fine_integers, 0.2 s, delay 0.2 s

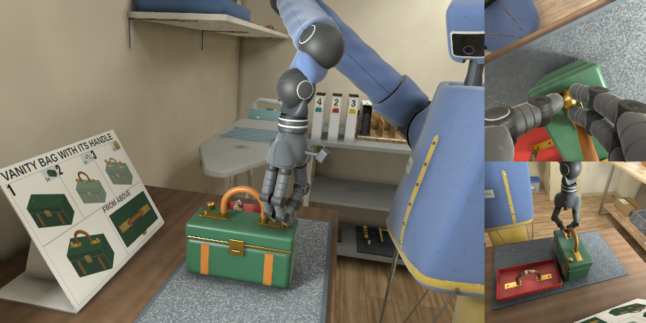R 485 253 164, 0 1 -100, 57 82 1, 6, tips 0 -14 175, 15 14 177, -15 15 178. Camera 497 1051 496, 10 -96 -27, -99 -12 5
48489,25346,16385,-9347,-29953,-145,556,0,-1388,17516,1517,1374,17683,-1517,1462,17751

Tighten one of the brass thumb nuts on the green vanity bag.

48596,25273,16326,-6427,-30729,-120,1348,0,-1736,17515,1517,1728,17684,-1517,1831,17759
